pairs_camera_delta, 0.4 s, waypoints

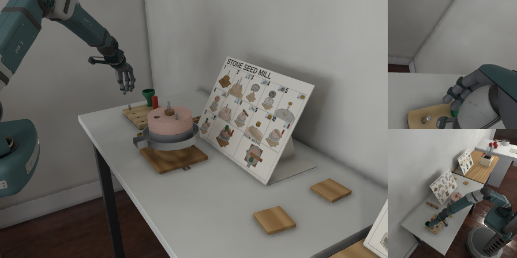R -276 -162 1495, 5 91 42, 35 -41 84, 21, tips 15 29 124, 24 65 125, 6 64 125. Base. Camera 579, -5 -91 -42

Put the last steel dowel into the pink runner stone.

position x=+3 y=+36 z=+22 grip=-1 thumb thumb_x=+0 thumb_y=+2 thumb_z=+0 index index_x=+0 index_y=-2 index_z=+0 middle middle_x=+0 middle_y=-2 middle_z=+0 | base forward=+0 left=+0 turn_left=+0.0
